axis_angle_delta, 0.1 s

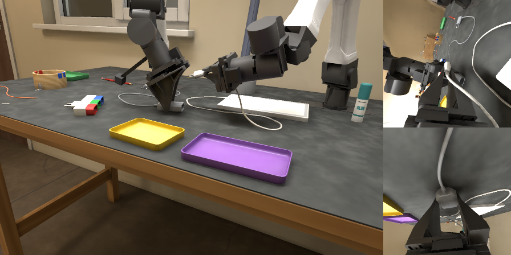R 351 -111 19, -13 50 -86, -96 -27 -1, 39. L 281 -33 102, -6 -97 -26, -14 26 -95, 12. Camera 926 203 206, -86 -36 -36, -40 92 4

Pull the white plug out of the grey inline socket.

right position: 0.0 0.0 0.0; rotation: -0.92 0.36 -0.13 0.2; gripper: 5.2
left position: 0.0 0.0 0.0; gripper: 0.2
